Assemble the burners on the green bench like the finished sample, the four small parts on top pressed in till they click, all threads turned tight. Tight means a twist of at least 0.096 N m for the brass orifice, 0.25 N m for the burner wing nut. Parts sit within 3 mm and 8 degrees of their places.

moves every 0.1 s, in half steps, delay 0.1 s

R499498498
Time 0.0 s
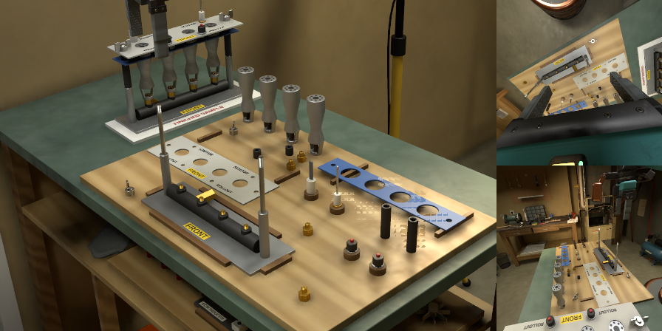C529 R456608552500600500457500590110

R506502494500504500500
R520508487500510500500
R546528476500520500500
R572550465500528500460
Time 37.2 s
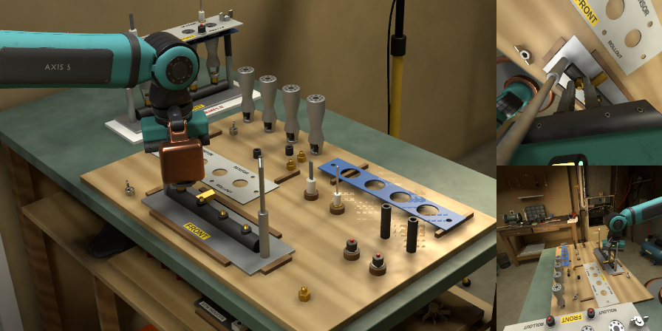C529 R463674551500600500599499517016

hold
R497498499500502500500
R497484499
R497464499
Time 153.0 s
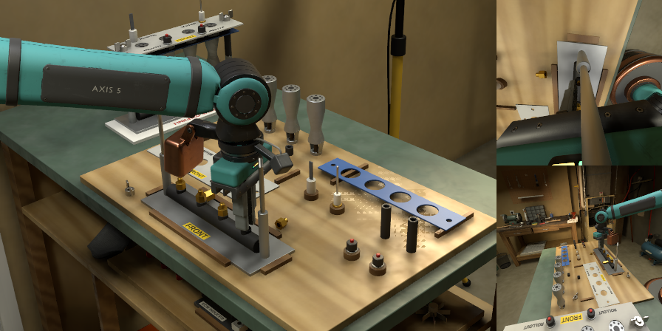C529 R491674517500600500447500415010

R497496499500620500500
R500498500500542500500
R498498501500454500514
R498498501500388500500
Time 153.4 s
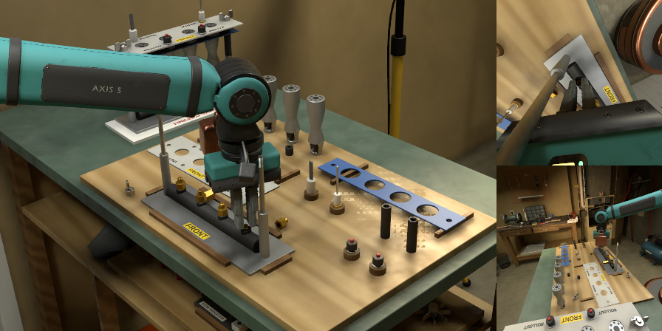C529 R491674517500600500407500464010

R497498499500368500500
R497498499500364500500
R499498498500380500500
R498496501500456500500
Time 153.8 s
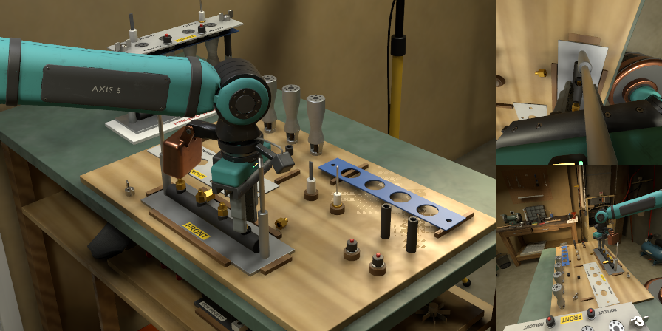C529 R491674517500600500460500408024

R498498501500546500486
R498498501500612500500
R497498499500634500500
R497496499500636500500
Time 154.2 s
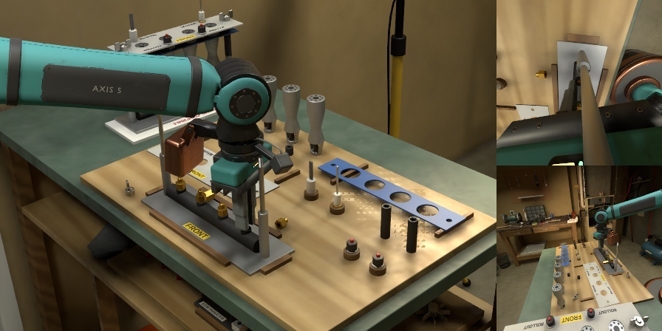C529 R491674517500600500438500421010

R497496499500620500500
R498498501500542500500
R498498501500454500514
R498498501502388499500
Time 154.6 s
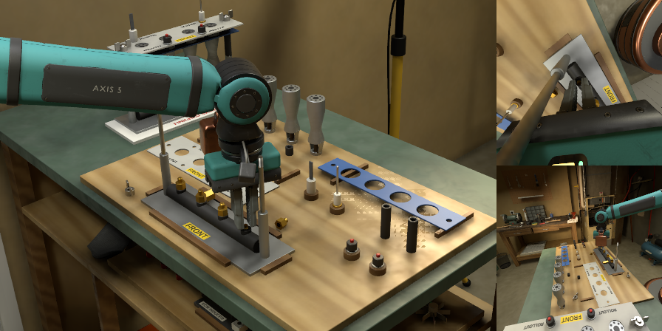C529 R491674517499600500407499464010

R497498499502368499500
R499498498500364500500
R499498498499380498500
R498498501500456500500
